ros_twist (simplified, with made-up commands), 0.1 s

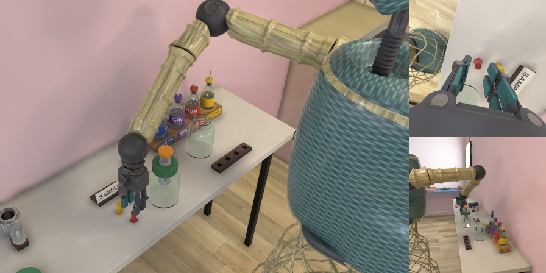R 589 238 83, 0 1 -100, 100 -7 0, 37. Base. Camera -39 1032 1197, 35 -69 -63, -85 -51 8

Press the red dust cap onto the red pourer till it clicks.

twist: {linear: {x: 0.000, y: 0.000, z: 0.000}, angular: {x: 0.00, y: 0.00, z: 0.00}}
gripper: {position: 0.037}
cmd_vel: {linear: {x: 0.000, y: 0.000}, angular: {z: 0.00}}
